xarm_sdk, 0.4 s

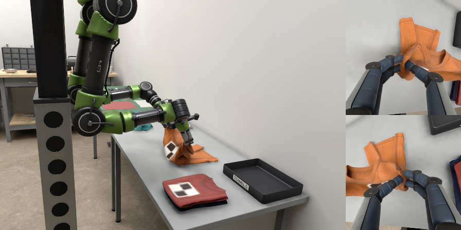R 435 -109 936, 44 18 -88, -9 -97 -24, 0, tips 0 -8 143, 12 9 145, -12 9 145. L 440 110 936, 44 -18 -88, 8 -97 24, 0, tips 0 10 143, 12 -8 145, -12 -8 146. Base. Camera -108 -1109 1372, 40 87 -27, 91 -41 5
right.set_servo_cartesian([435.2, -109.1, 936.1, -164.8, -24.3, -11.5])
right.set_gripper_position(1)
right.move_thumb(0.0, -8.4, 142.8)
right.move_index(11.5, 8.6, 144.8)
right.move_middle(-11.5, 9.0, 144.9)
left.set_servo_cartesian([439.7, 110.0, 936.1, 164.9, -24.6, 11.0])
left.set_gripper_position(3)
left.move_thumb(0.0, 9.5, 143.2)
left.move_index(11.5, -8.0, 145.2)
left.move_middle(-11.5, -8.0, 145.8)
base.move(0.0, 0.0, 0.0)

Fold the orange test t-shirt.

right.set_servo_cartesian([381.4, -109.3, 907.2, -168.3, -37.0, -8.9])
right.set_gripper_position(0)
right.move_thumb(0.0, -3.5, 140.8)
right.move_index(11.5, 4.4, 143.1)
right.move_middle(-11.5, 5.5, 144.0)
left.set_servo_cartesian([386.2, 110.2, 907.0, 168.3, -36.9, 8.5])
left.set_gripper_position(0)
left.move_thumb(0.0, 4.0, 141.5)
left.move_index(11.5, -3.9, 143.5)
left.move_middle(-11.5, -2.7, 143.7)
base.move(0.0, -0.1, 0.0)
